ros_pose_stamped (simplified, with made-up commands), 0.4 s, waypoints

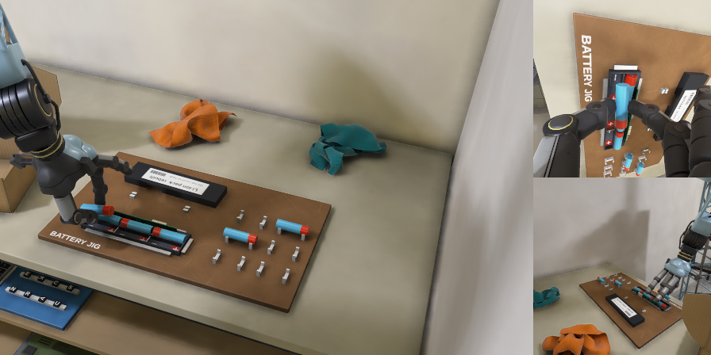R 529 -10 77, 30 -19 -93, 95 -3 31, 14, tips 0 -20 176, 30 108 170, 0 17 178, -30 97 176. Camera -275 -498 839, 78 14 -61, 21 -98 4
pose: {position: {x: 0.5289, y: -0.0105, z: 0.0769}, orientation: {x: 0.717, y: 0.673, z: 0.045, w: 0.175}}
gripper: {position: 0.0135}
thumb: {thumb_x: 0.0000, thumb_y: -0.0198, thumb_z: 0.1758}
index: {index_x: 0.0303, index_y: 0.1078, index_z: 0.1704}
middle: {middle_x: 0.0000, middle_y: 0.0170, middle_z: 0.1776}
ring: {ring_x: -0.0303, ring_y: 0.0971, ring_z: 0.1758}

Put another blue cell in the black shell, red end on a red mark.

pose: {position: {x: 0.5295, y: -0.0113, z: 0.0752}, orientation: {x: 0.717, y: 0.673, z: 0.046, w: 0.174}}
gripper: {position: 0.0000}
thumb: {thumb_x: 0.0000, thumb_y: -0.0113, thumb_z: 0.1730}
index: {index_x: 0.0303, index_y: 0.1082, index_z: 0.1697}
middle: {middle_x: 0.0000, middle_y: 0.0050, middle_z: 0.1727}
ring: {ring_x: -0.0303, ring_y: 0.0975, ring_z: 0.1757}
